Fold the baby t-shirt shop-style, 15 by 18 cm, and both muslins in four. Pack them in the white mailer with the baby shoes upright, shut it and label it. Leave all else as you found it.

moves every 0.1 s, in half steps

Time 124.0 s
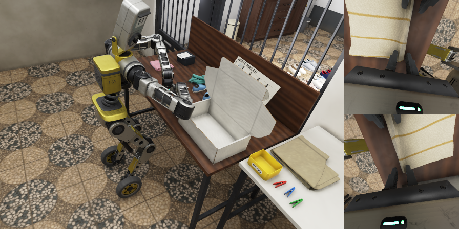C540 R524755558493599512587500550023e529685481 L511755581507599488413500450023e485677652

R500458500e497484495 L498458499
R500458500e497488497 L499458502
R506462508499512502500e506490505 L501462517502494501500
R516466519496528502503 L502468534503484503503
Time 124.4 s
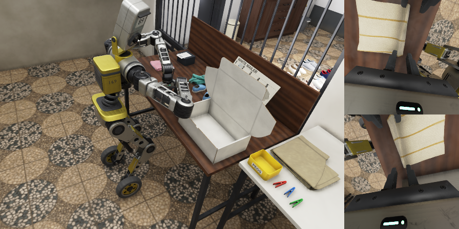C540 R524747558494599512587500549026e528682480 L511747581507599488414500450026e483671654

R522468524494534500500 L506472545505480504500
R522470524494536500500 L505474546503480505500
R520470523494536500500 L505474546503480505500
R520470523493536499503 L503474545505482504503
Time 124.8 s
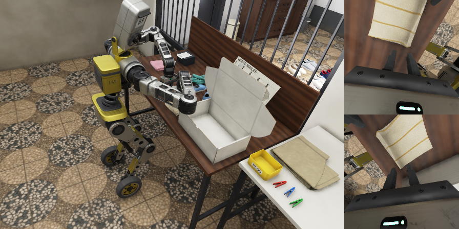C540 R528740563496599510597502525029e533680487 L511741591506599491422499438029e480667660

R522470524496536499500 L503472545505482504500
R522470524496536499500 L505472544505480504500
R520470523494534500500 L503474545505480504500
R520470523494534500503 L505474546505480504500
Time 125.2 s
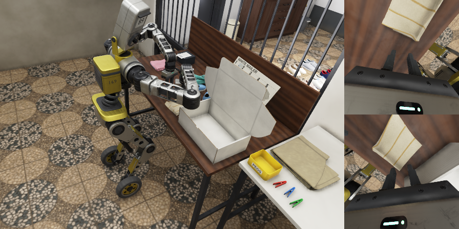C540 R533732569498600505600502494032e538677494 L512734602504600496433499425032e475664666

R520470523496536499500e515480534 L505472546505480504500
R520470523496536499500e514478533 L505472546505480504504
R520470523494536500500e514480536 L503472545503482503500
R519470521494534500500e512484535 L505474544503482503500
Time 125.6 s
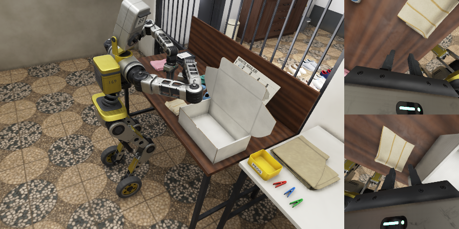C540 R537726573500600502596501471035e541673501 L513728611501600499444500417036e471660670

R513480516496522499500e507484522 L502482528503488503500
R505492507e503496508 L501494511
R502498501500502500500
hold
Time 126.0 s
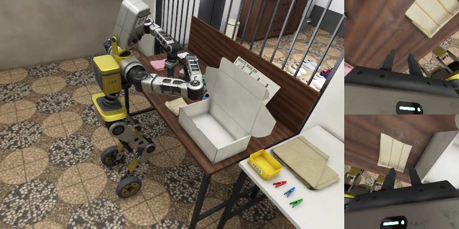C540 R539723576500600500591500458035e542672504 L513725616500600500450500414036e469659672

hold
hold
L523504528500484494507
L548506555499470489514e486502517
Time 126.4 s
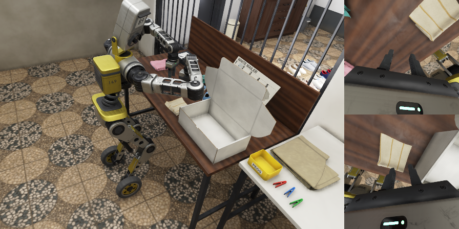C540 R539723576500600500591500458035e542672504 L517726620503600500457501410050e468660673

L556508567500466487500e484502518
L554506566500466487506e488508516
L554508566499466486500e490508515
L554508566499466486507
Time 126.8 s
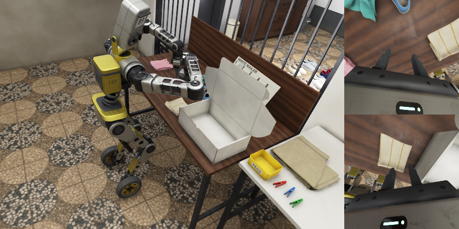C540 R539723576500600500591500458035e542672504 L529728635513599502482504402063e466661676

L554506566500466487500
L554506566500466487507
L553508567500468487500
L553508567502468486506
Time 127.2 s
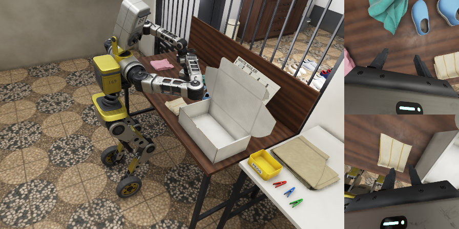C540 R539723576500600500591500458035e542672504 L541729649521598506507505400076e465664678

L554506566502466486500e507508495
L553506564500466487507e509508492
L553506567499466486500e513512491
L552508569500466484507
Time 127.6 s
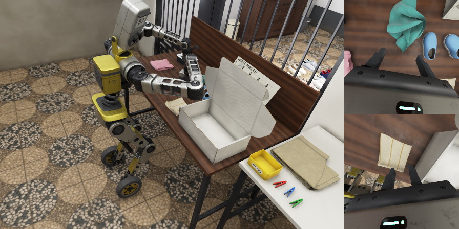C540 R539723576500600500591500458035e542672504 L552731664528595513534503406090e468666676

L553506567502466486500
L550506562500470487500
L530504536499482492500
L511500512
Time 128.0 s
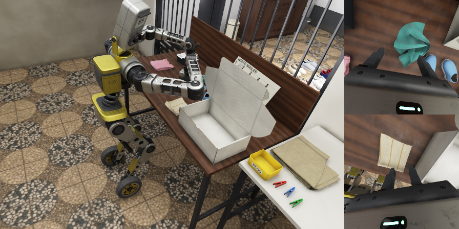C540 R540723576500600500591500458035e542672504 L560732675532593518550500413090e471671673

R498500499
hold
hold
hold
L492522488498500506479
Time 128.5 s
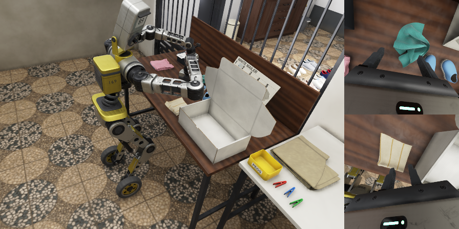C540 R539723576500600500591500458035e542672504 L560732675533593518550500413090e472671673

L484546476495500512460
L481556470493500515477
L481552470491500513476
L481552470492500512500e512518489
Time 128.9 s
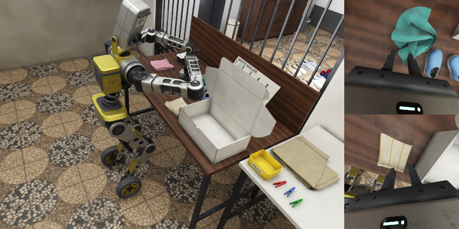C540 R539723576500600500591500458035e542672504 L557742669524596513550500413026e473676671

L483552474494500513500
L490542484
L497534495
L502528501
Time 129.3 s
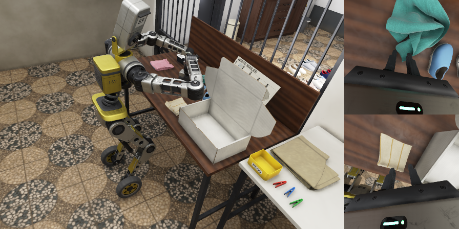C540 R539723576500600500591500458035e542672504 L554752665518598511550500413026e475680669

L502528501
L502526501
L502526501
L503520500
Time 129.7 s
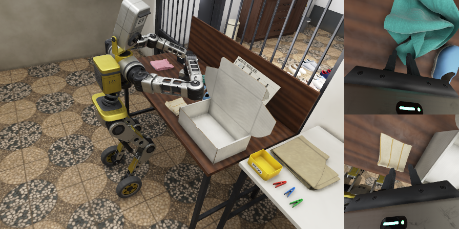C540 R539723576500600500591500458035e542672504 L555758665518598511550500413026e476684668

L502514501
L500510500
L500508500
L500508500
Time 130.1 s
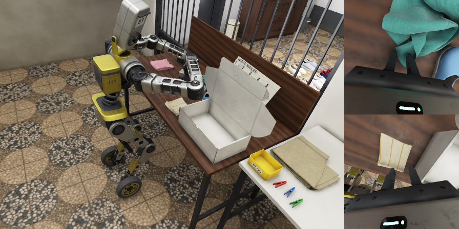C540 R539723576500600500591500458035e542672504 L555760665518598511550500413026e476686668

hold
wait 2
L500508500499500502494
hold
hold
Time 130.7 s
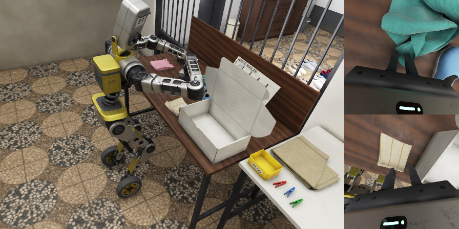C540 R539723576500600500591500458035e542672504 L555760665518598510550499413020e476686667

hold
L497506500502500501495
hold
hold
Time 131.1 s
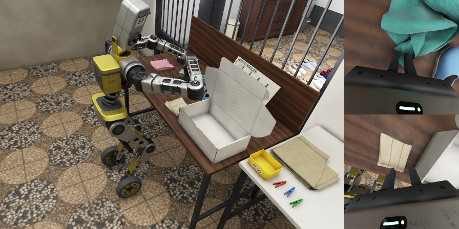C540 R539723576500600500591500458035e542672504 L555760665518598510550500413015e476686668

L497506503502500501496
hold
L497508503500500500497
hold
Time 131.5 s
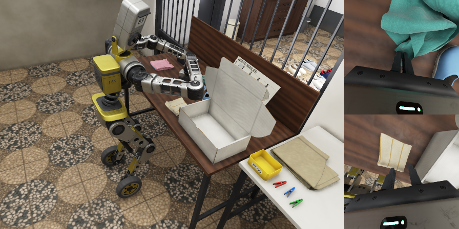C540 R539723576500600500591500458035e542672504 L555760665519598510550499413007e476686668

L497506503502498501504
hold
L500508500502500501497
hold
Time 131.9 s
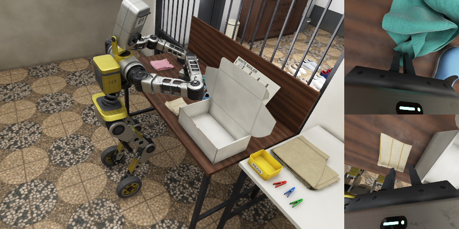C540 R539723576500600500591500458035e542672504 L555760665518598510550500414011e476686668

hold
L499506502499500502495
hold
hold
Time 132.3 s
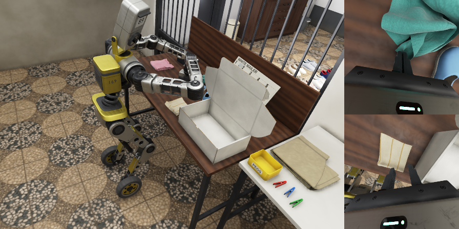C540 R539723576500600500591500458035e542672504 L555760665518598510550499413002e476686667

hold
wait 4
L492484501503500500500
L484462500503500497500
Re500502500 L484446500503500497500e481454526
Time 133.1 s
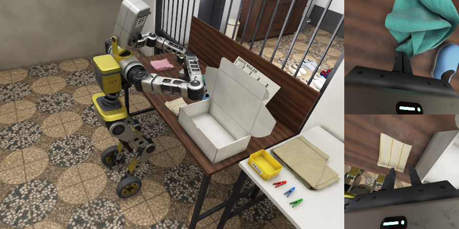C540 R539723576500600500591500458035e542672504 L553755665520597511550500413002e474683670

R500500500 L486444498503500497500
L487444497503500497500
L485446495501500496500
L481448494502500494500
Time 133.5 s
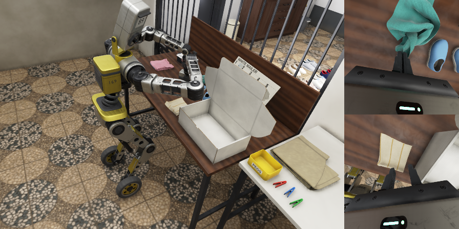C540 R539723576500600500591500458035e542672504 L550742664523596513550500413002e470674675

L475448492504500493500
L474448491504500493500e470456519
L474448491504500493500
L474450491504500495500
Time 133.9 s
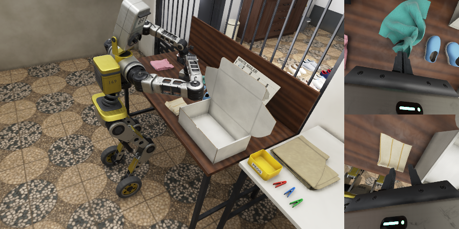C540 R539723576500600500591500458035e542672504 L544731662529594516550500413002e464665679

L474450491504500495500
L475448492504500493500
L474448491504500493500
L474448491504500493500
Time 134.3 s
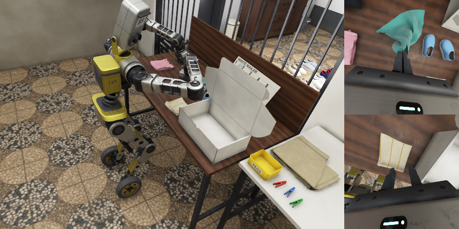C540 R539723576500600500591500458035e542672504 L539721660533593519550500413002e458658682

L474450491504500493500e472466505
L474448491504500493500
L474448491505498494500
L474450491505500494500
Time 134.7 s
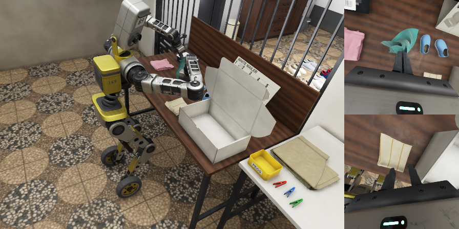C540 R539723576500600500591500458035e542672504 L533708658538590523550500413002e451651683

L475450492504500493500
L475448492504500493500
L478450492504500493500
L479450490504500493500e476472497
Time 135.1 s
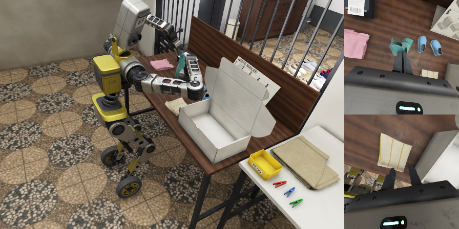C540 R539723576500600500591500458035e542672504 L528698656543587525550500413002e445647684

L480450493504500493500e476472495
L480450493504500493500
L478452492504500493500
L478450492507500492500
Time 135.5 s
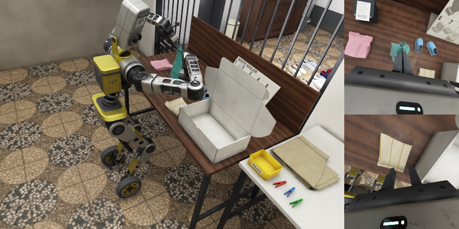C540 R539723576500600500591500458035e542672504 L523686654549583528550500413002e440642683

L480450493507500492500
L480450493504498493500
L479450490504498493500
L479450490504500493500e475478492
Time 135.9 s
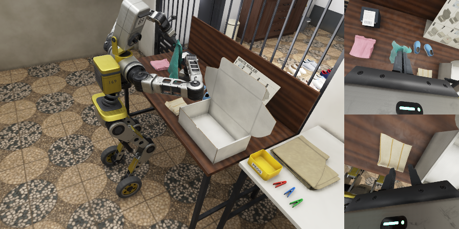C540 R539723576500600500591500458035e542672504 L518675652553579531550500413002e435638682

L478450492505500491500
L478450492505500491500
L480454493504500493500
L488472495
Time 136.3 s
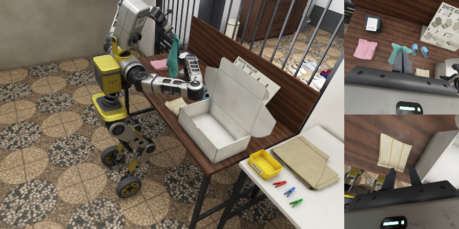C540 R539723576500600500591500458035e542672504 L514665651558575533550500413002e430634681

hold
hold
hold
L500500500
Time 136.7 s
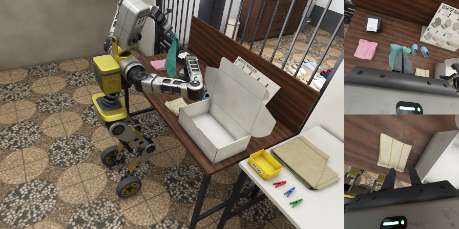C540 R539723576500600500591500458035e542672504 L514664651558574533550500413002e429634681

hold
hold
hold
hold
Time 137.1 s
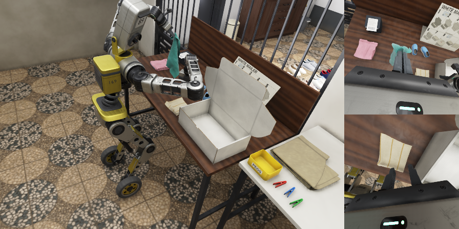C540 R539723576500600500591500458035e542672504 L514664651558574533550500413002e429634681

hold
hold
hold
hold
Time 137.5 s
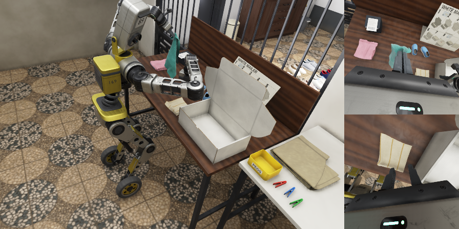C540 R539723576500600500591500458035e542672504 L514664651558574533550500413002e429634681

hold
hold
hold
hold
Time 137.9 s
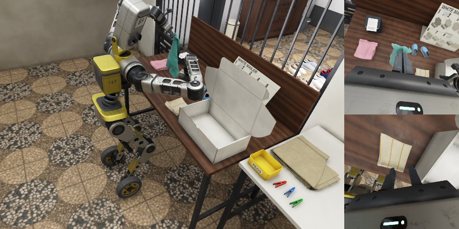C540 R539723576500600500591500458035e542672504 L514664651558574533550500413002e429634681

hold
hold
hold
hold
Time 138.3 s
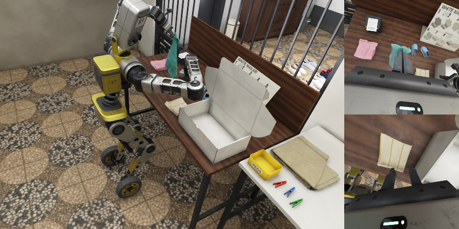C540 R539723576500600500591500458035e542672504 L514664651558574533550500413002e429634681

hold
hold
hold
hold
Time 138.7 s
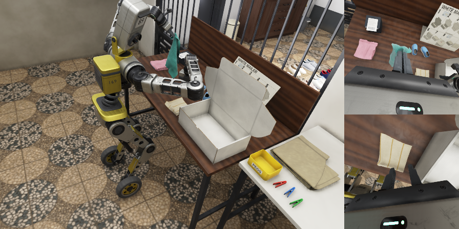C540 R539723576500600500591500458035e542672504 L514664651558574533550500413002e429634681

hold
hold
hold
hold
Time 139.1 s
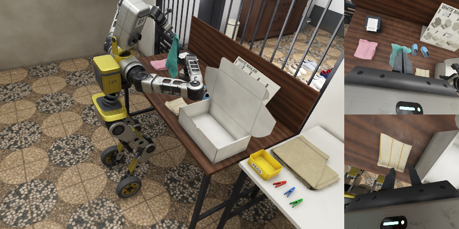C540 R539723576500600500591500458035e542672504 L514664651558574533550500413002e429634681

hold
hold
hold
hold
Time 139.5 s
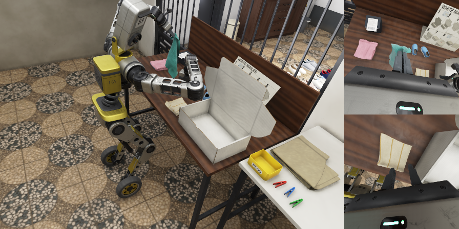C540 R539723576500600500591500458035e542672504 L514664651558574533550500413002e429634681

hold
L521500510
L538502520
L547504525
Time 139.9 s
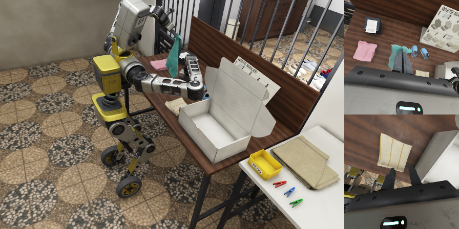C540 R539723576500600500591500458035e542672504 L519665653558575533550500413002e432634681

L544504525e521504497
L543504524e521502494
L543502524
L546502524
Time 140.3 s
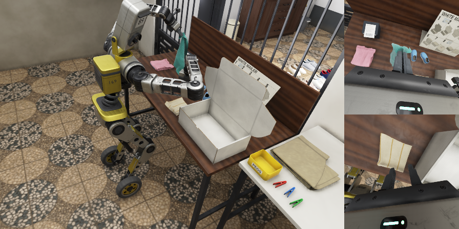C540 R539723576500600500591500458035e542672504 L527665658558575533550500413002e437636680

L546504524
L543504524
L543504524
L544502525
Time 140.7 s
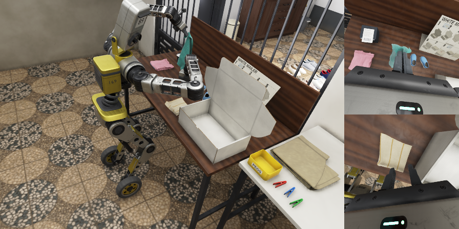C540 R539723576500600500591500458035e542672504 L537666664558575533550500413002e443638679

L546502524
L544504522e527504487
L544504522
L544502522
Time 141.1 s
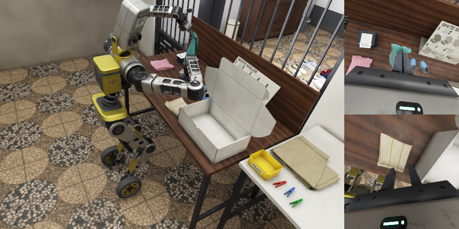C540 R539723576500600500591500458035e542672504 L548667669558575533550500413002e450640676

L543502524
L544502522
L540506521
L522520511500500500500
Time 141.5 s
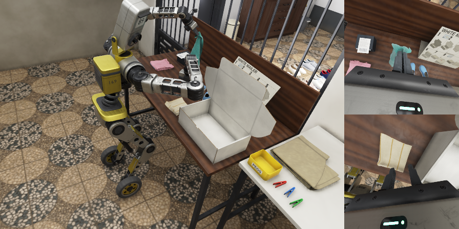C540 R539723576500600500591500458035e542672504 L557668674558575533550500413002e457643674

L500532500499500502500
L490540496499500504500e494506510
L488542495498500506500e492504509
L481540489498500506500
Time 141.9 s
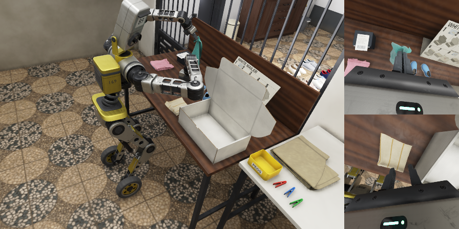C540 R539723576500600500591500458035e542672504 L556676673556577532550500413002e456644675

L473538485496500507500
L469536484495500509500
L470538482495500509500
L470538482495500509500
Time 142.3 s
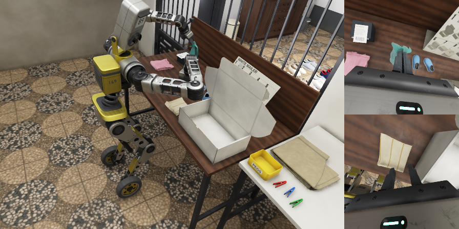C540 R539723576500600500591500458035e542672504 L549685669551581529550500413002e454646678

L469538484495500509500
L469536484495500509500
L470536482495498509500
L469536481496500507500
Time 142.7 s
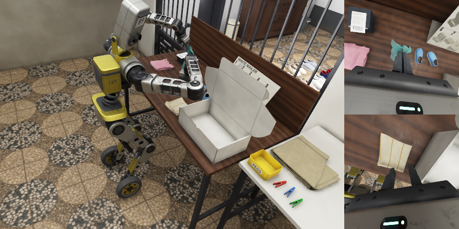C540 R539723576500600500591500458035e542672504 L542693665545585527550500413002e452648681

L466536481496500507500e487502509
L466536481493500508500e488502508
L466536478493500508500
L465538480496500507500
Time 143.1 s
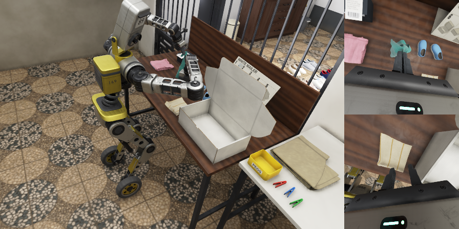C540 R539723576500600500591500458035e542672504 L535700662542588523550499413002e449649683

L463536481496500507500
L466536481495500509500
L466536481495500509500
L465538480496500507500
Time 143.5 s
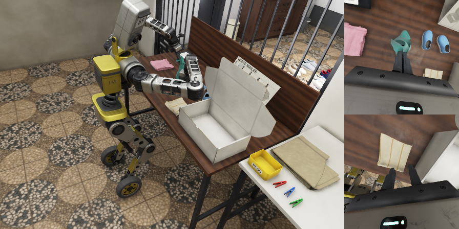C540 R539723576500600500591500458035e542672504 L528708657536591521550500413002e448651685

L465536480496500507500
L466536481496500507500e496504505
L466536481495500509500e497502503
L465536480495500509500
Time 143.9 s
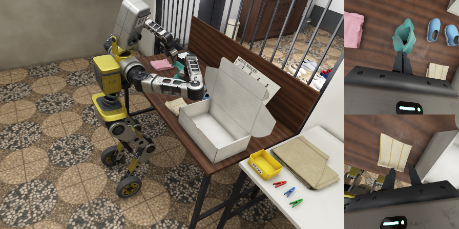C540 R539723576500600500591500458035e542672504 L519717652530594517550500413002e447653686

L465536480496500507500
L465536480496500507500
L465536480496500507500
L465536480495500509500
